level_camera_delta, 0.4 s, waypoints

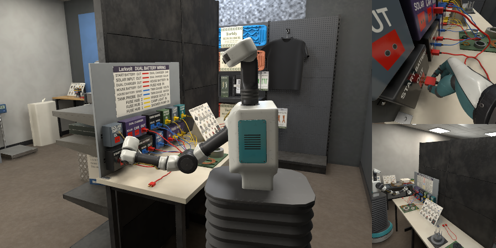R -341 527 1461, -54 78 32, 53 2 85, 11, tips 14 28 125, 15 64 126, 7 45 62, -10 43 56, -22 42 51. Base. Camera 1453, 0 21 98, 100 2 0

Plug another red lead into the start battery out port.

R497499502500500500489t502517495i503481494m500500501r500500500l501499501 B500500500
